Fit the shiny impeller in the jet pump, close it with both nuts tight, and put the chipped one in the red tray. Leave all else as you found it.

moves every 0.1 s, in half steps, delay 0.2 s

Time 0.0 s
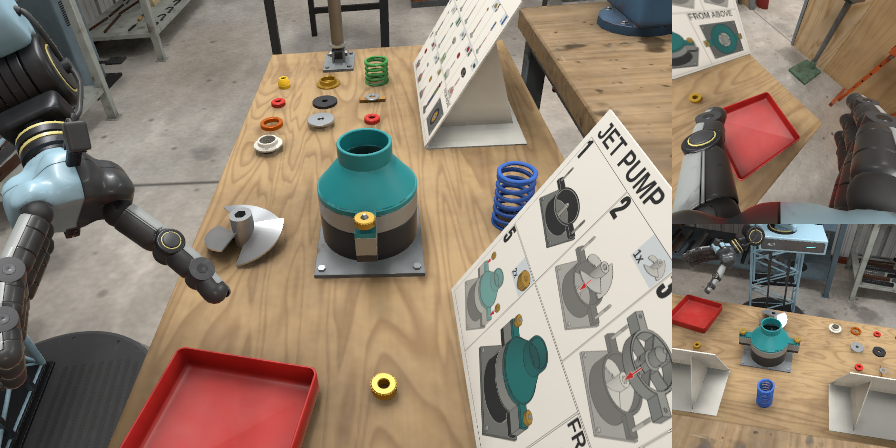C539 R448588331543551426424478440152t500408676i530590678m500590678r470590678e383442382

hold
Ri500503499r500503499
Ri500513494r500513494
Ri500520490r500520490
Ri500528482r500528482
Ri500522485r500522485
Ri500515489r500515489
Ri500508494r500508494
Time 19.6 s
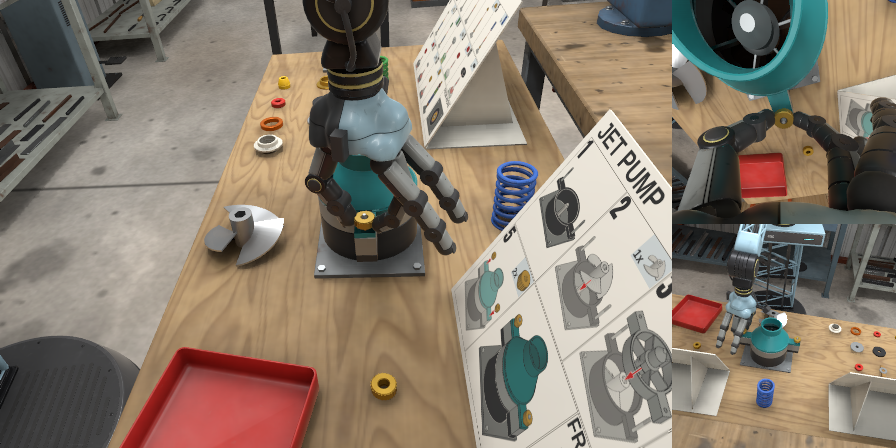C539 R506606386500600500596500471020t500477674i530613666m500520677r470612667e408476399

R500498503501404501500t500512496i500492505m500480492r500496502
R500498503501420501500t500507498i500497502m500489496r500501499
R500500503500456500500t500501500i500503498m500499500r500504498
R500500503500504500500t500500499i500505496m500501500
R499500501501554501500
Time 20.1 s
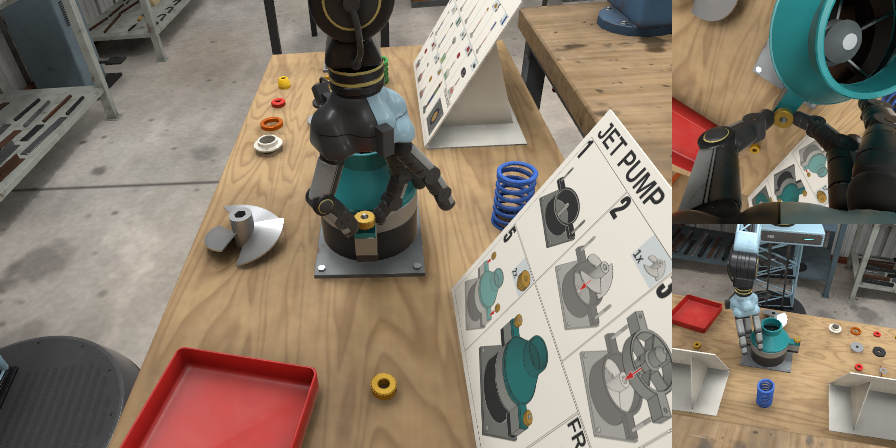C539 R506606386500600499587500548022t500475675i530603672m500520677r470605671e407477388

R500500500500586500500t500500499m500501499
R499500501500598500500
R500500500500598500500i500501500
R500500497500598500500
R499498499500596500500
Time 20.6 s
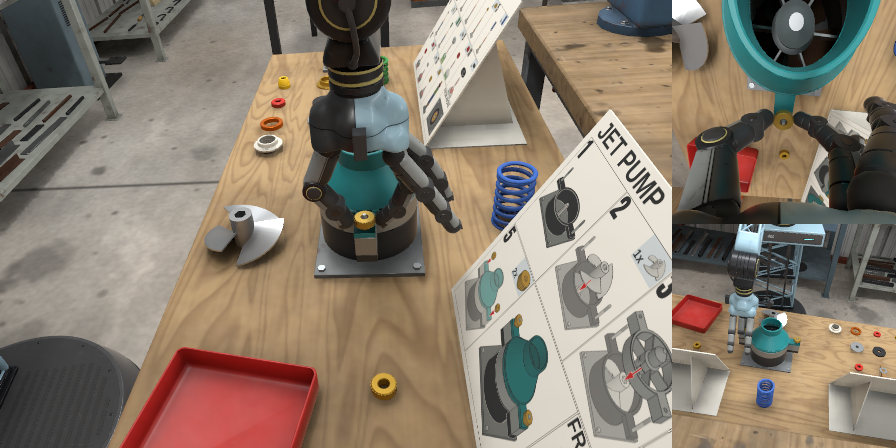C539 R506606386500600500599500490025t500474675i530608668m500523677r470608670e408476394

R500498500499596499500
R500500500499596501500t500498501i500506497m500503501r500505497
R500500500500572500500t500501501i500516489r500516487
R501500501499534499500t500505499i500513490m500492498
R503498500499484499500t500519493i500502498m500473489r500508493
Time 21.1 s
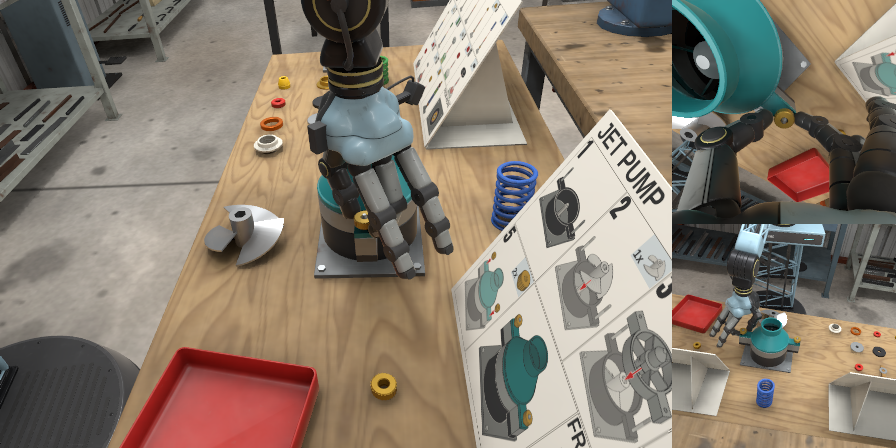C539 R506606386499600500555501416029t500472675i530613666m500524677r470611668e409477404

R504500501500438500500t500531487i500495504m500458479r500500499
R504500501501410499500t500530487i500494505m500459478r500495504
R502498504501402499500t500526489i500496503m500463481r500495504
R503498506500400500500t500522491i500496503m500468485r500496503
R503498506500400500500t500519492m500471487r500497502
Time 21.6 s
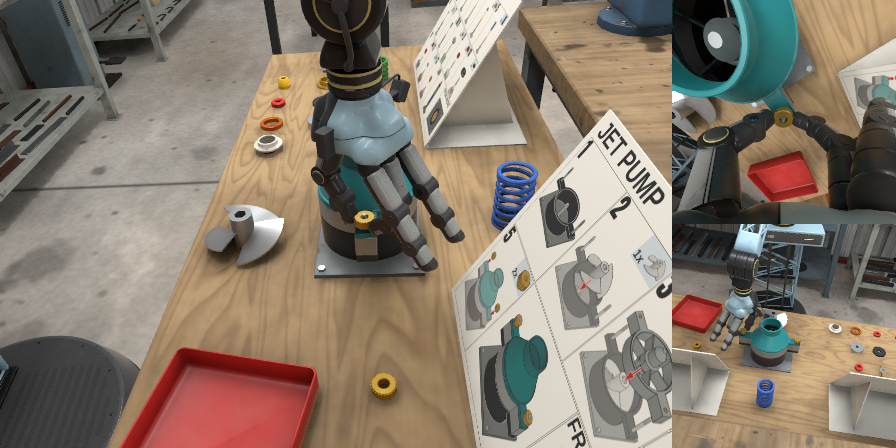C539 R505606385500600500582500443020t500477675i530613667m500519676r470613667e408476402

R502498504503400500500t500517494i500497502m500474489r500497502
R500498506503400500500t500516494m500475490
R500498506501402501500t500513496m500479492
R500498506500432500500t500506498i500501500m500491497
R500500506500470500500t500500499i500502499m500499500r500501500
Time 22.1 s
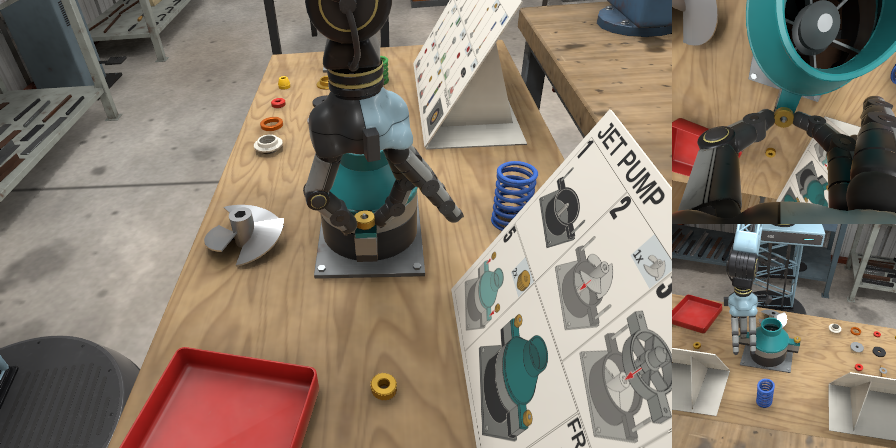C539 R506606385500600500596500529020t500476675i530608670m500520677r470609670e407476391

R499500504500522500500t500500499m500501500
R499500504501568501500t500500499
R499500504500590500500
R500500500500596500500e504498531
R500500500500596500500t500501500
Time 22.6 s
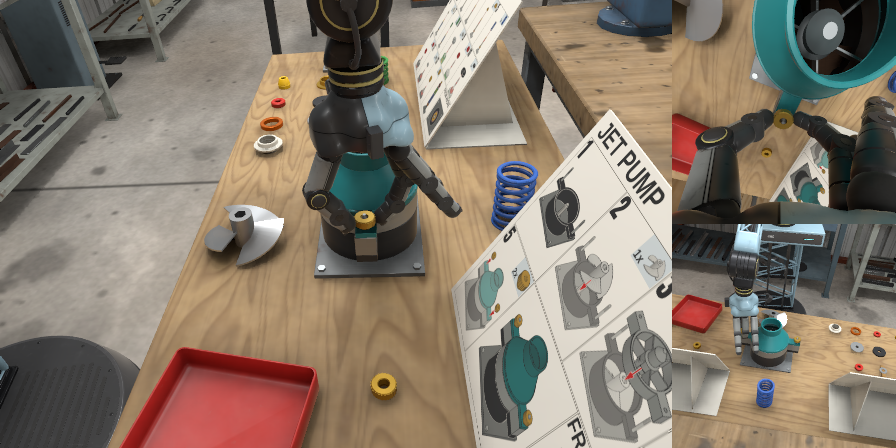C539 R506606386500600500598500518024t500474675i530610669m500522677r470608670e407477391

R500500497500596500500
R500500500500596500500
R500500500499596501500m500499499
R499500499499590501500
R500500500499556499500m500498499
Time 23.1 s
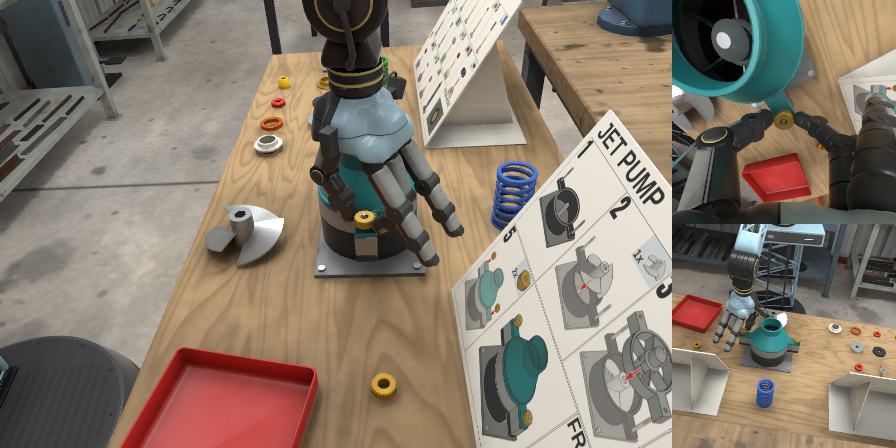C539 R506606386500600501575500434025t500474675i530610669m500523677r470608670e408476401

hold
R506498503t500503499
R506498503500500500500t500504499
hold
Rt500505498
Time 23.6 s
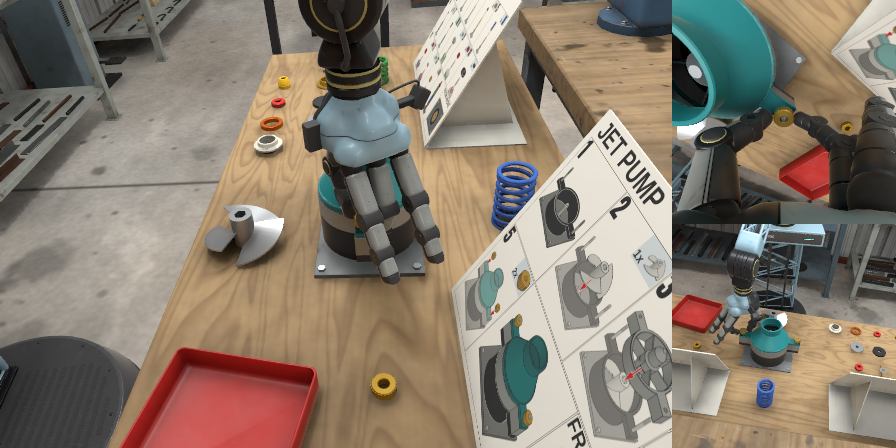C539 R505606385499600500549500413027t500472675i530610669m500522677r470608670e409477406

Rt500503499i500514488m500498500r500516487
R506498503500502497500t500512496i500512491m500484495r500514489
R504496504500496497500t500523491i500505496m500469486r500509493
R506496505501462499500t500531486i500492506m500458477r500499501
R506496505501426499500t500528488i500492506m500462480r500494504
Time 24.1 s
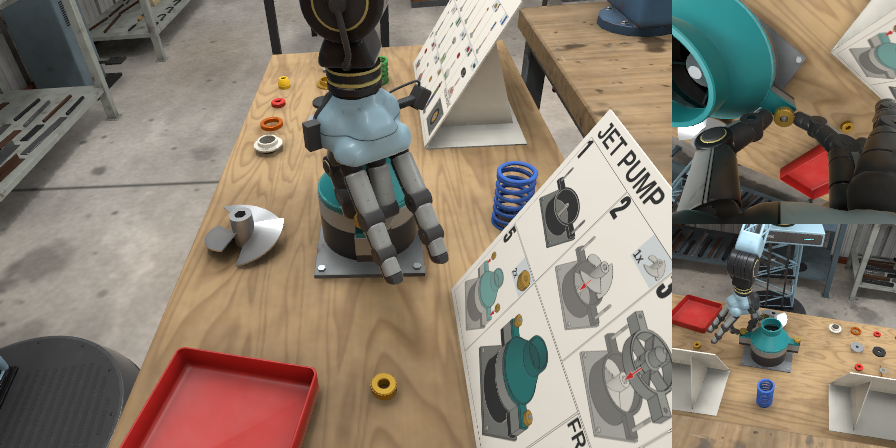C539 R505606385499600500549500413025t500472675i530620661m500521676r470617663e409477406

R506496505501406499500t500522491i500492506m500466483r500493505
R504496507501402499500t500516494i500492505m500474489r500494504
R503496508501400499500t500515495i500492505m500475490r500492505
R503496508501400499500i500492505m500476490
R502498510503400500500t500513496i500492504m500477491r500494503
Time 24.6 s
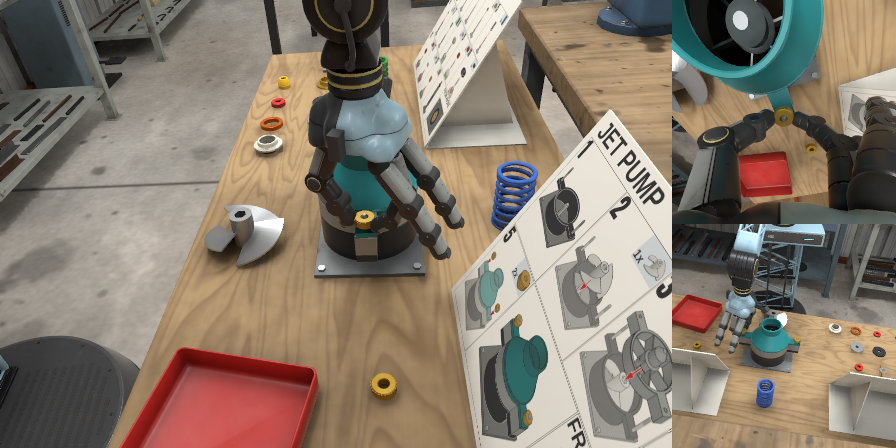C539 R505606385500600499594500465019t500477674i530609669m500520676r470610669e408476399

R500498508501400501500t500512496m500478491r500495503
R500498508501412501500t500508497i500498501m500486495r500498501
R497498509501446501500t500502499i500504498m500497499r500502499
R497500509501490499500t500500499i500505498m500501500
R497500509500542500500
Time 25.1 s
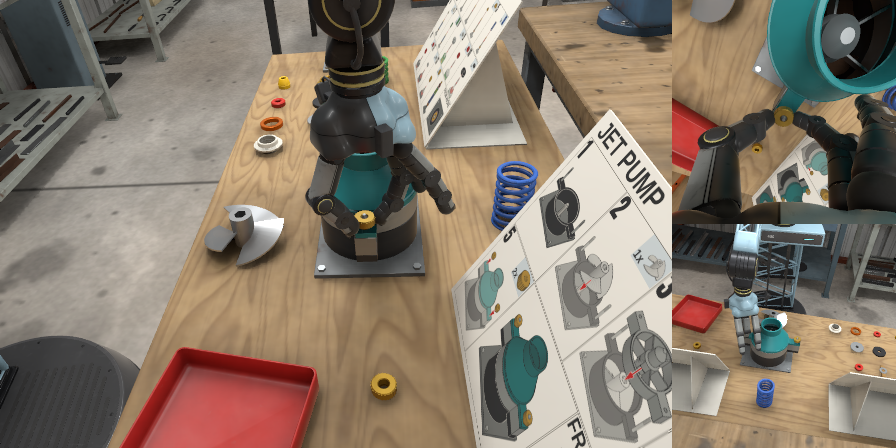C539 R506605385500600499589501546021t500476675i530600674m500520677r470602673e407477389

R497498506500578500500t500499500
R500500503500594500500m500500499
R500498500500596500500
R500498500500596500500
R500500500500596500500m500499500
